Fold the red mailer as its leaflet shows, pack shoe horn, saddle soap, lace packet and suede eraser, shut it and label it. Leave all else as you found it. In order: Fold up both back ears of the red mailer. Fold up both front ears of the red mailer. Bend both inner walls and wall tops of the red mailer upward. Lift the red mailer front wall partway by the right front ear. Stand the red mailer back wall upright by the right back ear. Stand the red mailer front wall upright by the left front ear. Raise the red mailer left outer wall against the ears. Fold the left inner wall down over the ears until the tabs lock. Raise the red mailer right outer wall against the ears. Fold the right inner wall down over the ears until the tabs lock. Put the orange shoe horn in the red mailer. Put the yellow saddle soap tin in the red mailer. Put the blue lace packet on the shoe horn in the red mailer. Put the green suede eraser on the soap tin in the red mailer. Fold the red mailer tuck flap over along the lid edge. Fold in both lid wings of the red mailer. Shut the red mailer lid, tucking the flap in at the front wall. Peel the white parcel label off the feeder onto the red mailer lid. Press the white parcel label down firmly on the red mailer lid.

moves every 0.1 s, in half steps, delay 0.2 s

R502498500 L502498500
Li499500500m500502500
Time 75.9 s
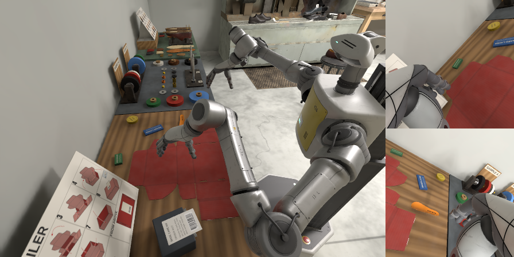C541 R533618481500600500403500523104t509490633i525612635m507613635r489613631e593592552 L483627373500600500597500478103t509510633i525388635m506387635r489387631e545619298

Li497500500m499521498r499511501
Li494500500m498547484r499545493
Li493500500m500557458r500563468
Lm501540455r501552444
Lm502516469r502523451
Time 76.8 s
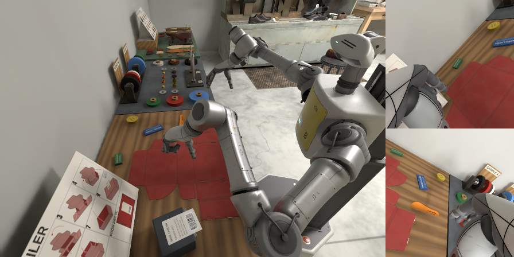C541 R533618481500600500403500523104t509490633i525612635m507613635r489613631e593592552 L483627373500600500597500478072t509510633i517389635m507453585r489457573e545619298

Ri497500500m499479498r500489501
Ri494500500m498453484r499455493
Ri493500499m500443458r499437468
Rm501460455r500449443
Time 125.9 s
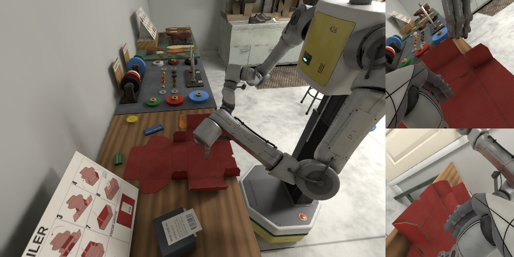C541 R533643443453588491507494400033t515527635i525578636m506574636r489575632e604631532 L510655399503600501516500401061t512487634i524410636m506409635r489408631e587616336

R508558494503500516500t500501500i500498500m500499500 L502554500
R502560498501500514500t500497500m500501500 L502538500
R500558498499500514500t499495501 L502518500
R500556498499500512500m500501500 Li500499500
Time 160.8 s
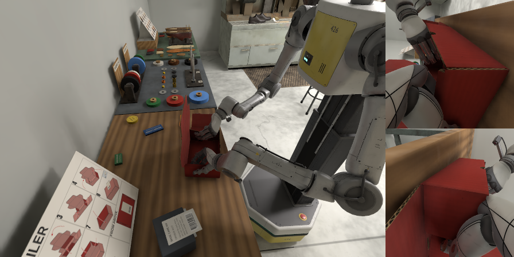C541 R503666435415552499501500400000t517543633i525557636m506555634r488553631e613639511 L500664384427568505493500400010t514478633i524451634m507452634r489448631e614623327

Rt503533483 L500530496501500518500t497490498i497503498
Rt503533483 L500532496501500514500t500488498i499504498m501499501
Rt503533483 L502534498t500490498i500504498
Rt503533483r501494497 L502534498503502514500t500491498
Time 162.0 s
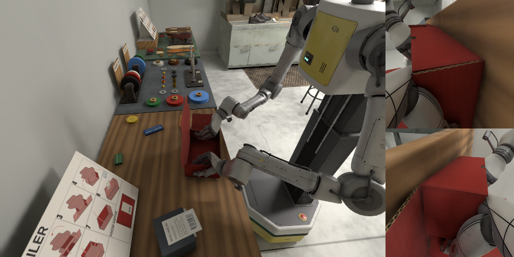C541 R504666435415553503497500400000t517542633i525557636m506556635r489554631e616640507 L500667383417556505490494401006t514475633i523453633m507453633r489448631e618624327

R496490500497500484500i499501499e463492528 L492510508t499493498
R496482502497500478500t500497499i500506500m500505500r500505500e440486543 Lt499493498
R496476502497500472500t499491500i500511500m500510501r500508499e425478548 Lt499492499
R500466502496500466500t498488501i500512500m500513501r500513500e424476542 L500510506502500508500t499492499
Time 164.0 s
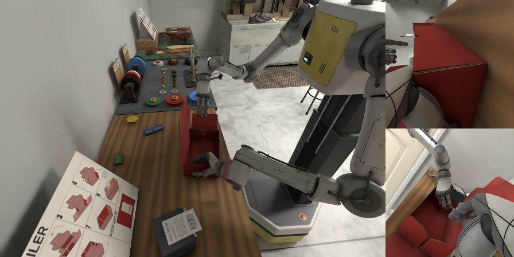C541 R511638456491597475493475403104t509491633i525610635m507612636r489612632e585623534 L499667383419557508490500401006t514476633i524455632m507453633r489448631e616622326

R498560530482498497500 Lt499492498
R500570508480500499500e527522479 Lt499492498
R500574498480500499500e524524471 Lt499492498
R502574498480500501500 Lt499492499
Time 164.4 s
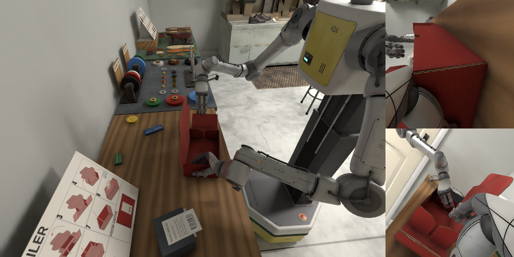C541 R511646467497593463493463407104t509489633i525613635m507613636r489613632e590623539 L499667383419557508490500401006t514476633i524455632m507453633r489448631e616622326

R502572498480500503500 Lt499492499
R501554486482500501500 Lt499492499
R498524466486500501500 Lt499492499
R498504452490500501500 Lt499492499
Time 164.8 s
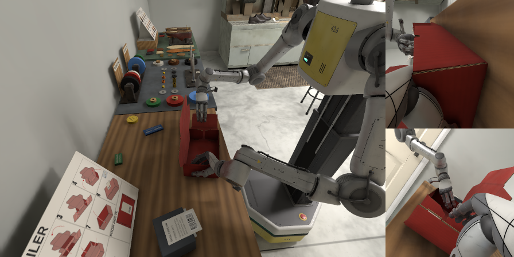C541 R511662466496586449494449414104t509490633i525613635m507613636r489613632e595628533 L499667383419557508490500401006t514476633i524455632m507453633r489448631e616622326

R499502444488500501500t501504501 Lt500492498
R499502444486500499500t501506502 Lt500492498
R499500448488500499500t501506502 Lt499492498
R498492456490500499500t501505502 Lt499492499
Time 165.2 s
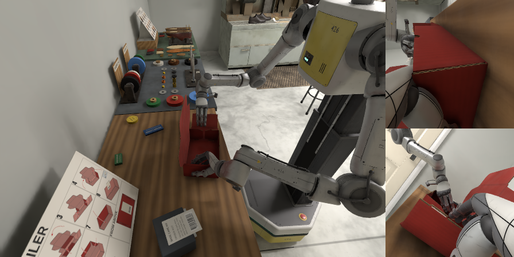C541 R510663458495582443494443418104t508486632i525613635m507613636r489613632e594630528 L499667383419557508489500401006t514476633i524455632m507453633r489448631e616622326

R500476468t501504501 Lt499492499
R499460474t500501500 Lt499492499
R501450474494502502500t500499500 Lt499492499
R502448470486504505500t500498500 Lt499492499
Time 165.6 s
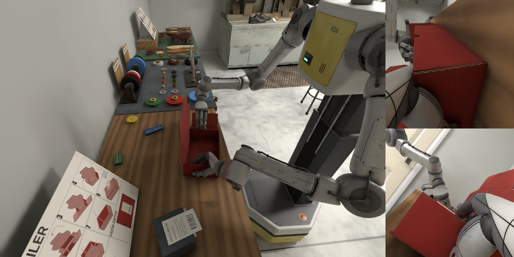C541 R510661448495579439494439421104t509492634i525613635m507613636r489613632e593631523 L498667383419557508490500401006t514476633i524455633m507453633r489448631e616623326

R502452470475506511500 Lt499492498
R500458470467510512500 Lt499492498
R499464472463512512500 Lt499492498
R500474470463512512500e521512475 Lt499492499
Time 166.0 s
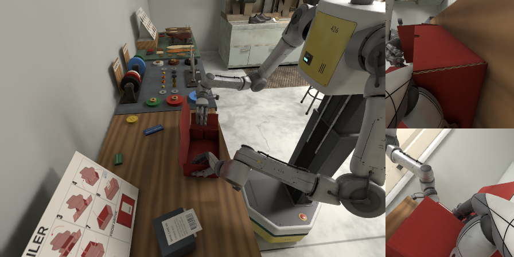C541 R510650442491573432494431427104t509489633i525613635m507613636r489613632e595632520 L498667383419557508490500401006t514476633i524455633m507453633r489448631e616622326

R496486466465512512500t500503501e511506489 Lt499492499
R493496474474510509500t501504501e502502492 Lt499492499
R497500488486504503500e498500494 Lt499492499
Rt500504501 Lt499492498
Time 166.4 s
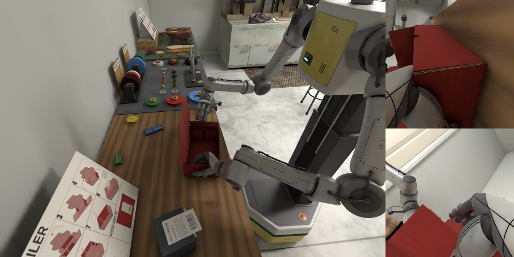C541 R509644435478552417496415448104t508487632i525613635m507613636r489613632e600635515 L498667383419557508490500401006t514476633i524455633m507453633r489448631e616622326

R500500500 Lt499492498
Lt499492498
Ri501499500m500486500r500490501 Lt499492499
Ri502487503m500482501r500482503 Lt499492499
Ri504482504m501485502r499482502 Lt499492499
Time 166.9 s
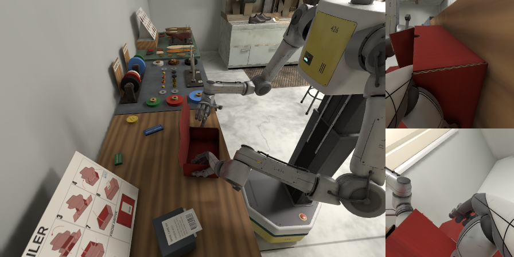C541 R508644434476547415496412453104t509489633i525613635m507613636r489613632e600635514 L498667383419557508490500401006t514476633i524455632m507453633r489448631e616622326

Ri504481503m501490503r499482500 Lt499492499
Ri501482501m501489502r499483499 Lt499492499
Ri498482500m500488501r500485499 Lt499492498
Ri497482498m500487499r500488500 Lt499492498
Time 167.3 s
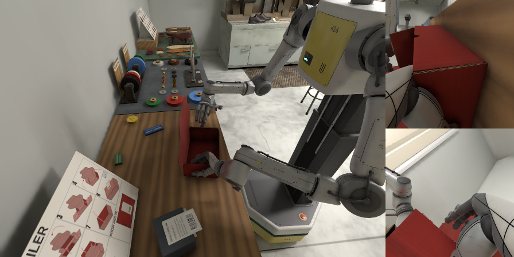C541 R508644434476547415496412453089t509489633i529595639m507594638r488591634e600635514 L498667383419557508490500401006t514476633i524455632m507453633r489448631e616622326

Ri497483498m499487499r501488499 Lt499492498
Ri498485497m499487498r501488499 Lt499492499
Rm499488498r500489498 Lt499492499
Rm500488498 Lt499492499
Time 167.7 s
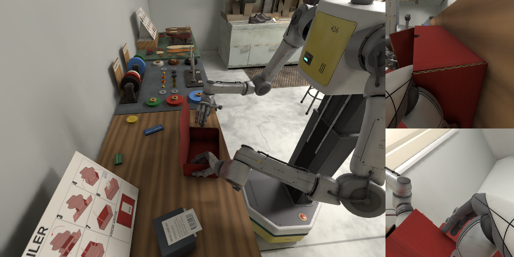C541 R508644434476547415496412453069t509489633i526571637m507577638r488573633e600635514 L498667383419557508490500401006t514476633i524455632m507453633r489448631e616622326

Lt499492499
Rm500496499 Lt499492498
R500502496504502500500t501507501i500496500m500497499r500497500 Lt499492498
R498504492512504501500t501509501i500495500m500495500r500495500 Lt499492498
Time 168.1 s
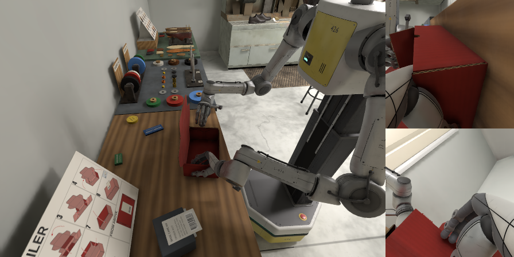C541 R508644434476547415496412453057t509489633i525562635m507562636r488562631e600635514 L498667383419557508490500401006t514476633i524455632m507453633r489448631e616622326

R497506490516504501500i500495500m500495500 Lt499492499
R497506488518506501500t501505501m500498500r500496500 Lt499492499
R497506486520506501500t500511502i499496498m499500499r500496500 Lt499492499
R497508486520504501500t500510502 Lt500492499
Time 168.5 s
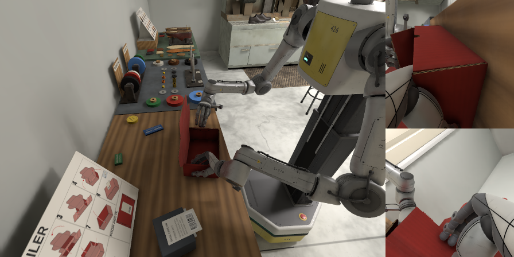C541 R508645433474553419495416446049t509493633i525558636m507557635r488558631e600635516 L498667383419557508490500401006t514476633i524455632m507453633r489448631e616622326

R497510486520502501500t500510502 Lt500492499
R497512484520502501500t500509502 Lt500491499
R497516482524504501500t500508501 Lt500491499
R497524480532506504500t500508501 Lt500491499
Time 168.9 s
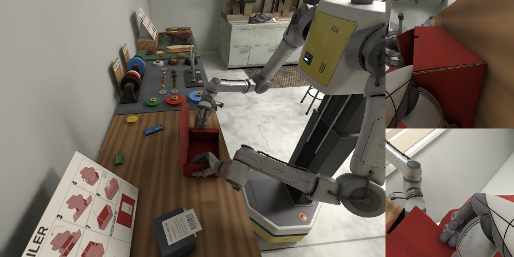C541 R507647431472565429494425434044t510495634i524554634m506557634r488554631e599634518 L498667383419557508490499401006t514477633i524455632m506454633r489448631e616622326

R495526478536506506500t500507501 Lt500491499
R495526480536506508500t500507501 Lt500491498
R495524484534506508500t500507501 Lt500491498
R495522490528506507500t500508501 Lt500491498
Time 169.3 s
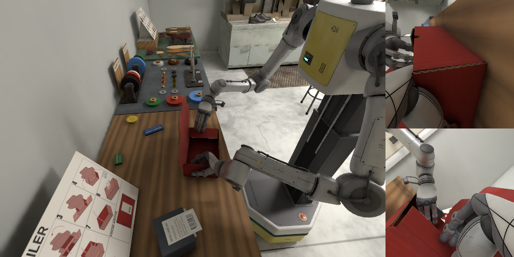C541 R506651429468578446492442419043t510496634i524554634m506557635r488554631e597633519 L498667383419557508490499401006t514477634i524455632m506454633r489448631e616622326

R494520494522504507500t500507501 Lt500492499
R494520494520504507500t500506501 Lt500492499
R494520496522504507500t500506501 Lt500492499
R494518498522502509500t500505501e488496497 Lt500491499
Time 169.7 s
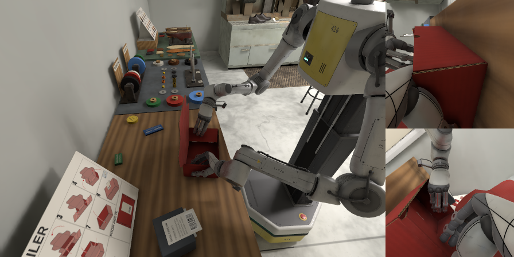C541 R505655428463586465491459409042t510497634i524554634m506557635r488554631e596634514 L498667383419557508490499401006t514477633i524455632m506454633r489448631e616623326

R494516500520502509500t499505501e486494505 Lt500491499
R494516502518502509500t499504501e492498500 Lt500492499
R496514502516502509500t499503500 Lt500492498
R496512504516502509500t499502500 Lt500492498
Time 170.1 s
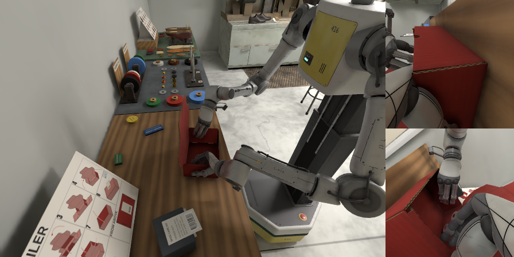C541 R504659428457588479491473404040t510499634i524554634m506557635r488554631e594633513 L498667383419557508490499401006t514477633i524455632m506454633r489448631e616623326

R498512504516502509500t498501500 Lt500492499
R496512504516502507500t498501500e494498498 Lt500492499
R496510504514502507500t499502500e490494505 Lt500492499
R498506506514502509500t499502500e490494509 Lt500492499
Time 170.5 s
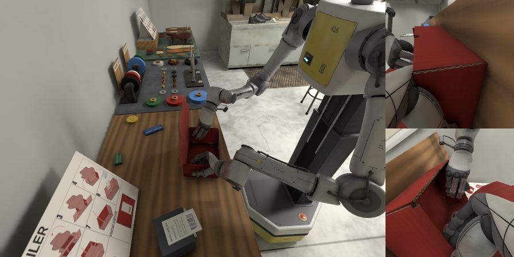C541 R503661429452587490491484402038t510501635i524554634m506557635r488554631e594634511 L498667383419557508490499401006t514477633i524455632m506454633r489448631e616623326

R500504506512500509500t499502500 Lt500492499
R500506508510500507500t499501500 Lt500492499
R498506508510500507500t499501500 Lt500492499
R498506506512500507500t499501500r500499500 Lt500492499
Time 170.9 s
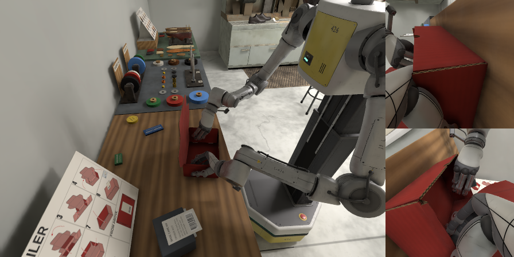C541 R502663430447585499490493401037t511503635i525555634m506557635r488554631e593633512 L498667383419558508490500401006t514477633i524455632m506454633r489448631e616623326

R498504506510500508500t499501500 Lt500492498
R500502506504500508500t499501500 Lt500492498
R502502508502500506500t499500500 Lt500492499
R501502510500500506500t499501500i499497499m500499500 Lt500492499
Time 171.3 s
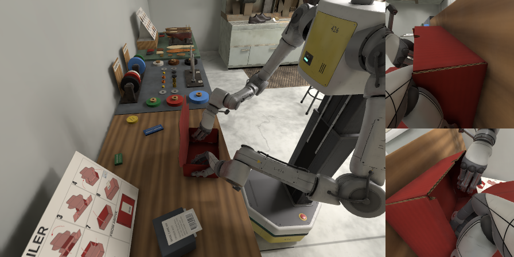C541 R501664431443582505491500400037t511504635i525556634m506557635r488553631e593633511 L498667383419558508490500401006t514477633i524455632m506454633r489448631e616623327

R499502510500500506500t499503500i499496499 Lt500492499
R499502510502500506500t499504500i499494498m500499499 Lt500492499
R500502508502500506500t499505500m500498499 Lt500492499
Rt499506500i498491497m500498499r500499500 Lt500492499
